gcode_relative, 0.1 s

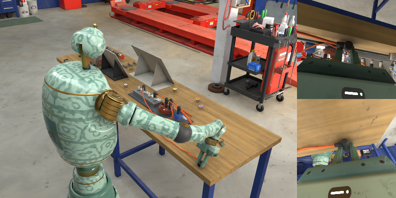R 455 -409 19, -47 -1 -88, 2 -100 0, 21. L 484 163 19, 82 2 -57, -2 100 1, 21. Base. Camera -445 -1167 1038, 52 70 -48, 80 -60 0

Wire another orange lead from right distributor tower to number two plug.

T1 G91 G1 X0.0 Y0.4 Z10.2 A0.0 B0.0 C0.0 S0.2
T2 G91 G1 X-0.1 Y0.1 Z10.2 A-0.2 B0.2 C0.0 S0.2
